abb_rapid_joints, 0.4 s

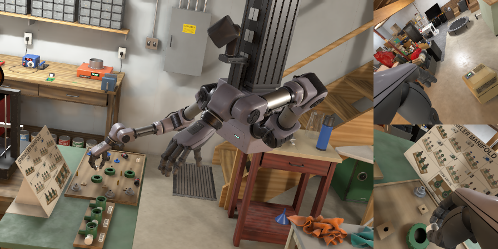R joints -9 46 86 46 -42 1, 434 -562 90, 0 0 -100, 100 -6 0, 11, tips 15 34 124, 22 60 125, 5 60 125, -12 42 56, -28 40 51. L joints -23 143 74 -26 44 166, 592 425 634, 0 0 -100, -100 0 0, 96, tips 15 12 123, 26 -105 124, 5 -106 125, -16 -106 122, -40 -102 103. Torso joints 792. Base. Camera 1176 1268 1148, -53 -77 -36, -85 51 16
T_ROB_R: MoveAbsJ [-8.5,46.2,86.3,45.7,-42.1,1.2], vmax, fine, tool0;
T_ROB_R: g_MoveTo 11.4;
T_ROB_R: Set_thumb [14.8,33.9,124.2];
T_ROB_R: Set_index [21.6,60.4,124.9];
T_ROB_R: Set_middle [5.0,60.2,125.2];
T_ROB_R: Set_ring [-11.7,42.1,56.3];
T_ROB_R: Set_little [-27.7,39.8,51.5];
T_ROB_L: MoveAbsJ [-22.8,143.0,73.6,-25.7,44.3,165.9], vmax, fine, tool0;
T_ROB_L: g_MoveTo 96.0;
T_ROB_L: Set_thumb [15.0,12.0,123.1];
T_ROB_L: Set_index [25.9,-105.4,124.4];
T_ROB_L: Set_middle [5.0,-106.2,125.3];
T_ROB_L: Set_ring [-16.1,-106.4,121.7];
T_ROB_L: Set_little [-39.7,-102.0,103.2];
Set_torso [791.7];
Set_base [0.0,0.0,0.0];

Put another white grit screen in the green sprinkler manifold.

T_ROB_R: MoveAbsJ [-1.8,33.7,94.9,37.4,-55.4,-5.6], vmax, fine, tool0;
T_ROB_R: g_MoveTo 0.0;
T_ROB_R: Set_thumb [15.0,41.4,122.2];
T_ROB_R: Set_index [21.7,57.8,124.2];
T_ROB_R: Set_middle [5.0,56.3,123.5];
T_ROB_R: Set_ring [-11.6,42.1,56.2];
T_ROB_R: Set_little [-27.5,39.9,51.4];
T_ROB_L: MoveAbsJ [-22.8,142.9,73.5,-25.6,44.3,165.8], vmax, fine, tool0;
